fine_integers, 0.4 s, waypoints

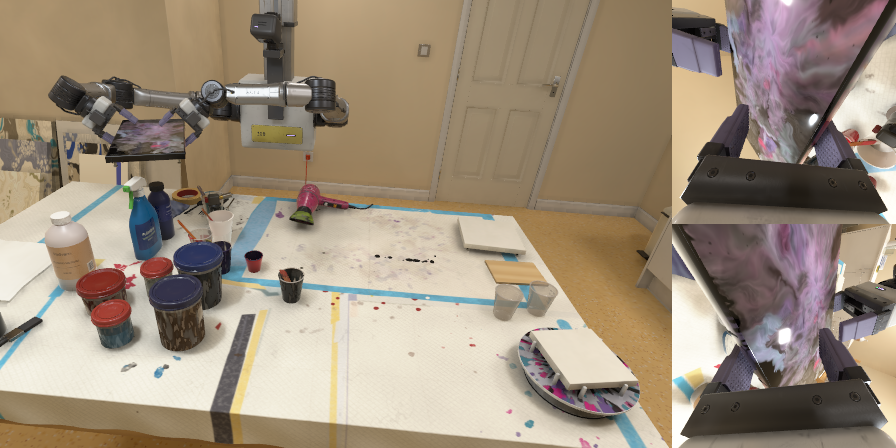R 507 -404 339, -18 74 -64, -22 61 76, 79. L 494 -257 339, 34 -69 -64, -21 61 -77, 79. Base. Camera 1738 250 725, -88 1 -48, -2 100 5
50694,-40418,33946,4282,-27507,-12947,7926,49429,-25699,33938,-4959,26112,-12005,7926,0,0,0

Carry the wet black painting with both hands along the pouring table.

50705,-40395,33978,4297,-27491,-12966,7900,49470,-25769,33969,-4972,26092,-12034,7900,-84,-1049,-379
